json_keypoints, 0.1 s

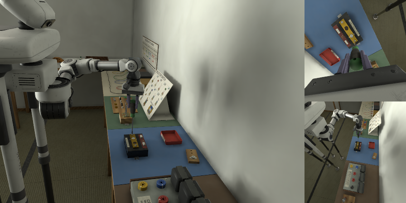R 578 224 229, 1 -1 -100, -97 26 -1, 31. Base. Camera 491 -907 709, 16 92 -37, 99 -14 7
{"arm": {"points": [576.4, 224.7, 349.3, 602.4, 217.3, 229.6, 553.0, 230.6, 229.0]}, "base": [0.0, 0.0, 0.000]}

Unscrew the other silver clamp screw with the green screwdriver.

{"arm": {"points": [576.9, 224.9, 349.1, 593.9, 210.1, 229.4, 563.4, 238.6, 228.8]}, "base": [-0.1, 0.0, 0.000]}
